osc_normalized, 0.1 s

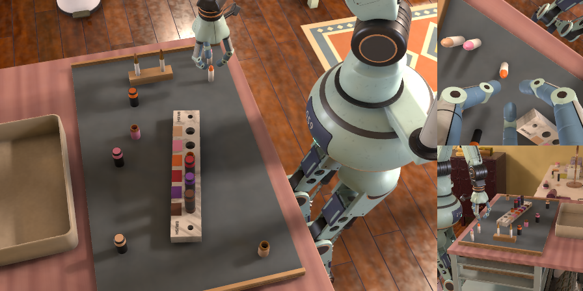R 325 -213 102, 0 1 -100, -1 100 1, 29, tips 0 -23 146, 20 11 147, -20 11 147. Base. Camera 596 783 1073, -18 -58 -79, -96 27 2

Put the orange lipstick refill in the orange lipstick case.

[-0.010, -0.023, -0.026, 0.000, 0.000, 0.000, 0.59, 0.000, 0.000, 0.000, 0.000, 0.000, 0.000, 0.000, 0.000, 0.000, 0.000, 0.000, 0.000]
